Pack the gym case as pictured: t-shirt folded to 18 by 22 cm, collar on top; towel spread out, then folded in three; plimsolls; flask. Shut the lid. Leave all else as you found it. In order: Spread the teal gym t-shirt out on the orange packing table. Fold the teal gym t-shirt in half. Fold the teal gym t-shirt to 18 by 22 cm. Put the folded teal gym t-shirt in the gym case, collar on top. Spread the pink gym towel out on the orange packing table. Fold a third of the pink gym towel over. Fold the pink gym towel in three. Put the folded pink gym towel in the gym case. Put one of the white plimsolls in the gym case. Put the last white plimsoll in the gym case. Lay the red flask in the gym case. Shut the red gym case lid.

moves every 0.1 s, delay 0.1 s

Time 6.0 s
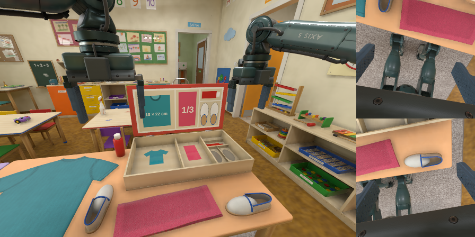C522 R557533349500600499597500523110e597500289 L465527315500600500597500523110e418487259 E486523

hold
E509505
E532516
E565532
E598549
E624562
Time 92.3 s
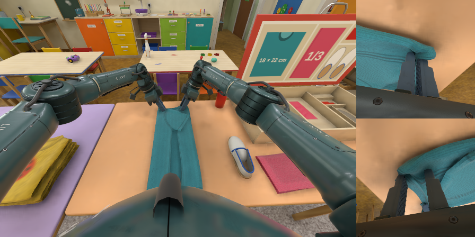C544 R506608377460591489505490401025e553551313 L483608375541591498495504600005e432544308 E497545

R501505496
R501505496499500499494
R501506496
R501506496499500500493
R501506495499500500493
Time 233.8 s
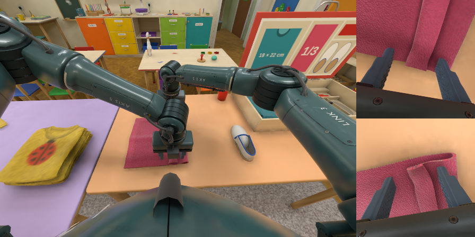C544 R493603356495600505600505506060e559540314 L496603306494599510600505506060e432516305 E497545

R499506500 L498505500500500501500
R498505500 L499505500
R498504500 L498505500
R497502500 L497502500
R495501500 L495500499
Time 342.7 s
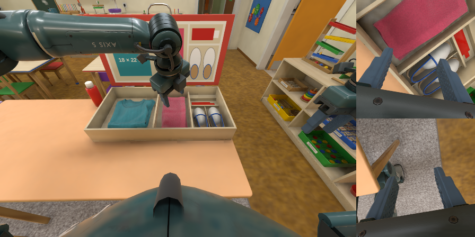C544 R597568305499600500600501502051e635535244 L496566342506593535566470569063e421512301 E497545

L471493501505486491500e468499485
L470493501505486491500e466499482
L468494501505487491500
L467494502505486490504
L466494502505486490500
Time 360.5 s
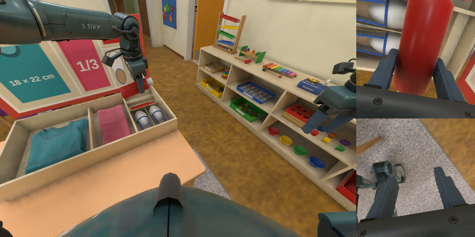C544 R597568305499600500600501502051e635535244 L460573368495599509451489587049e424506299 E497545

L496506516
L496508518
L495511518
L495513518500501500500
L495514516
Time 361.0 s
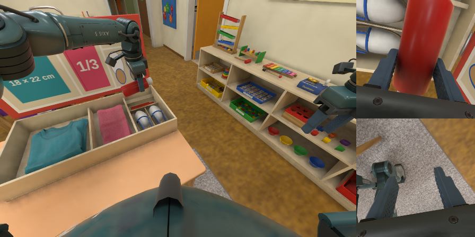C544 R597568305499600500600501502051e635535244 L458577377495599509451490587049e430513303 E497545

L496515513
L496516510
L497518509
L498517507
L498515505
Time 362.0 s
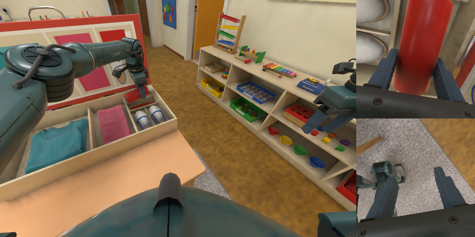C544 R597568305499600500600501502051e635535244 L455592385495599509452490587049e438527308 E497545

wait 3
L500500500
hold
L500501500
L500502500
L500502500
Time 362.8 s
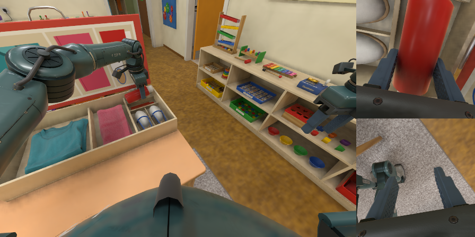C544 R597568305499600500600501502051e635535244 L455592385495599509452490587049e438528308 E497545

L500502499
L501503499
L500504499
L500505499
L500505499
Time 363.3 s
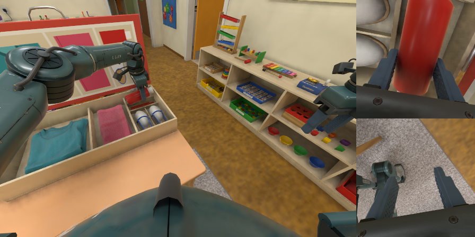C544 R597568305499600500600501502051e635535244 L455594384495599509452490587049e437528308 E497545

L500506499
L500506499
L500506500
L500505500
L501505500
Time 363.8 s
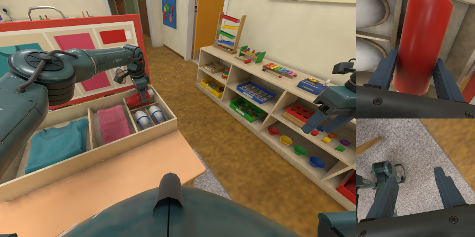C544 R597568305499600500600501502051e635535244 L455597384495599509452490587049e437530308 E497545

L500505500
L500506500
L500506500
L500505500
L500505500
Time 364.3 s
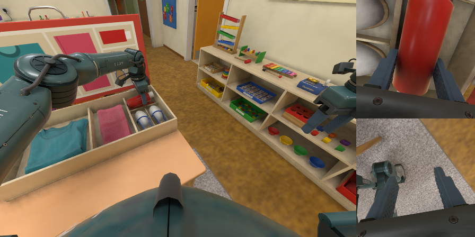C544 R597568305499600500600501502051e635535244 L455601384495599509452490587049e437531308 E497545

L500504500
L500503500
L500502500
hold
L500501500
hold
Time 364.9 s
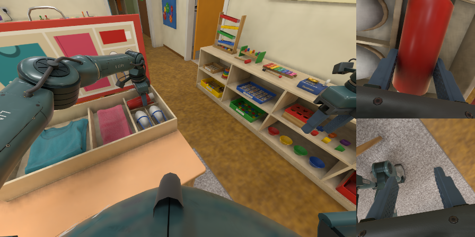C544 R597568305499600500600501502051e635535244 L455602384495599509452489587049e437533308 E497545

hold
L500501500500500500508
L500501500500500499510
L500501500
hold
hold
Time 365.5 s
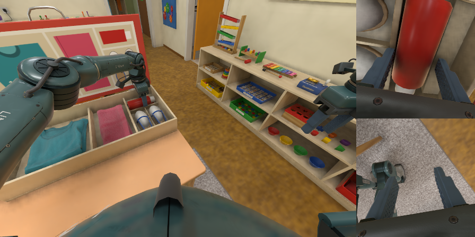C544 R597568305499600500600501502051e635535244 L455603384495599509452490587059e437533308 E497545

hold
hold
L500499500500499500500
L500499500500499500497
hold
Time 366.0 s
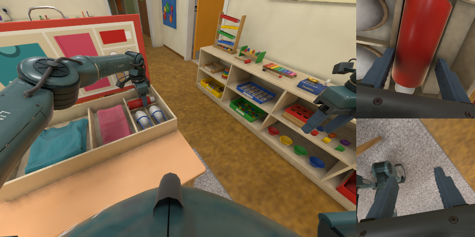C544 R597568305499600500600501502051e635535244 L455602384495599509451490587059e437533308 E497545

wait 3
L500499500
L500496500
L500493500
L500491500
L501488499500501500500
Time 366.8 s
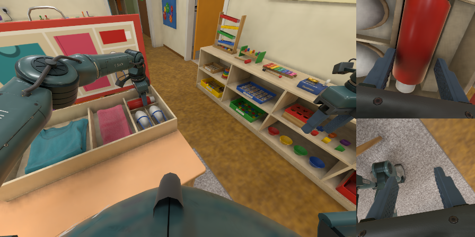C544 R597568305499600500600501502051e635535244 L455601384495599509451490587056e437532308 E497545

L501484498
L501479497501500501500
L501477497501500501500
L501476495502500501500
L501476493503500502500e490474493
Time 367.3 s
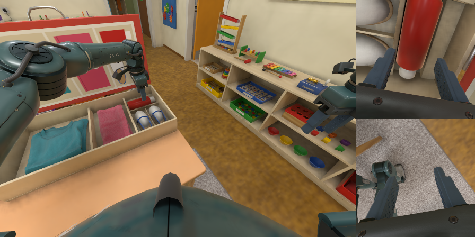C544 R597568305499600500600501502051e635535244 L456591383495599510452488587056e434525307 E497545

L500476490503500502500
L501478488503500502500
L500481489503500502500e484485492
L501484490502500501500
L500488491501500501500
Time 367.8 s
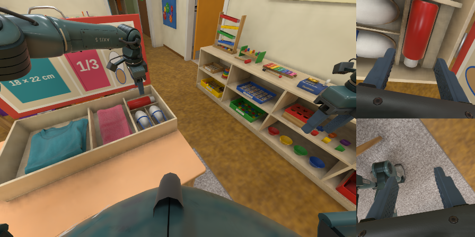C544 R597568305499600500600501502051e635535244 L456579378491598516453481586056e427513303 E497545

L500491493501500501500
L500494495
L500496497
L500498498500500500500
hold
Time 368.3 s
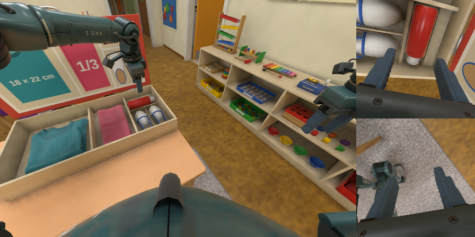C544 R597568305499600500600501502051e635535244 L457574374490598518453479586056e424509301 E497545

hold
L500499500
L499498499501500500500
L499496499
L498495498501500501497
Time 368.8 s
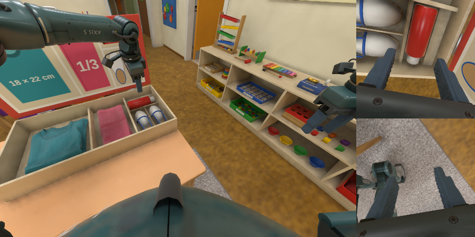C544 R597568305499600500600501502051e635535243 L456574374490598519453479586056e424508300 E497545

L499495498501500501500
L498494498501500501500
L497493497502500501500
L497492496502500501500
L496490496502500501500
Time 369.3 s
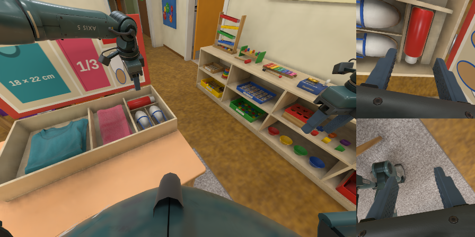C544 R597568305499600500600501502051e635535243 L455570373488597522453475585053e422506299 E497545

L496489496502500501497
L495487496503500502500
L495485496503500502495
L493484495504500502500
L492483494504500502500
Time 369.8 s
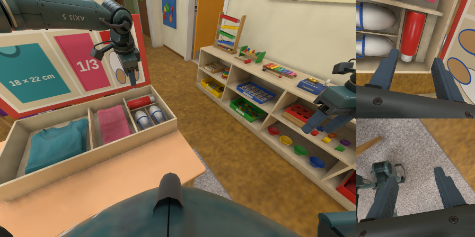C544 R597568305499600500600501502051e635535244 L453563370486595527454470584047e419501295 E497545

L492481493504500503500
L491479494504500503496
L490477494505500503500
L489476493505500503497
L488474493506500503500
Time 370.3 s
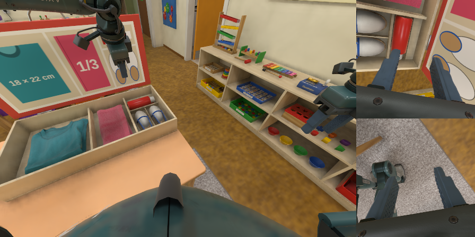C544 R597568305499600500600501502051e635535244 L448552367481592535456460581040e414495289 E497545

L487473493506500503500
L486472494506499503500e493486483
L486472494505499503495
L485471494505500503500
L483470495505500504500
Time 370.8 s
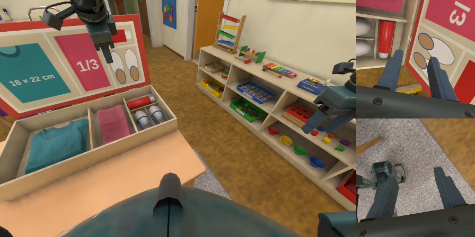C544 R597568305499600500600501502051e635535244 L441537363476586544458449575035e409488280 E497545

L482468495506500504500
L483469496506500503495
L482470497505500503500
L482471498505500503500
L483473499505500503500e491500491
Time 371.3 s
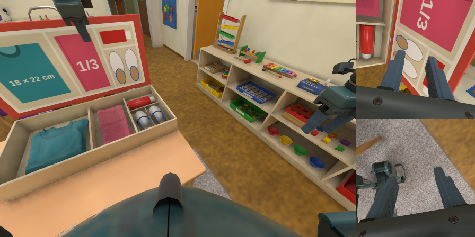C544 R597568305499600500600501502051e635535244 L431520361471579553462439570030e404484272 E497545

L483475499505500503496e489506495
L483477500505500503500e490505495
L483480500505500503500
L485482501504500502500
L485485502503500502500
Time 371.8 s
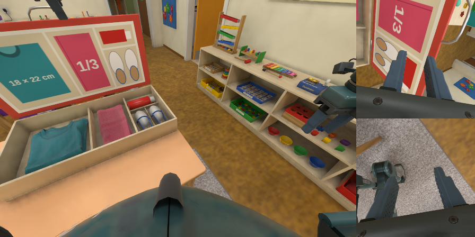C544 R597568305499600500600501502051e635535244 L422508361467573560465431564026e399485268 E497545

L485488504502500501500
L485489506502500501497
L485490507502500501500
L486492508502500501500
L488493507
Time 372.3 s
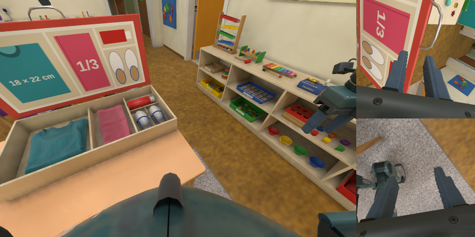C544 R597568305499600500600501502051e635535244 L413501364466570563467428561023e398486266 E497545

L489494507501500501500
L490495506
L491496506501500501500
L493496505
L494497504501500500500
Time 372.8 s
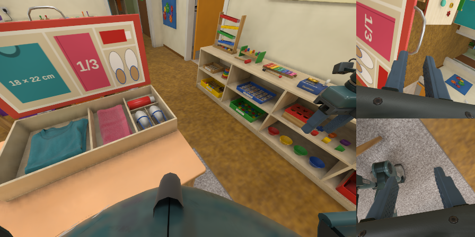C544 R597568305499600500600501502051e635535244 L408499367465568564468427560023e398486268 E497545

L495498503501500500500
L495498503
L496498503
L497499502501500501500
hold
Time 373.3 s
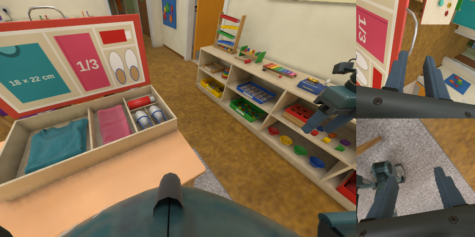C544 R597568305499600500600501502051e635535244 L405497369465567565468426559023e398487268 E497545

L499500500
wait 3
L500500501
L499501501500500500497
L499502501
L498503501
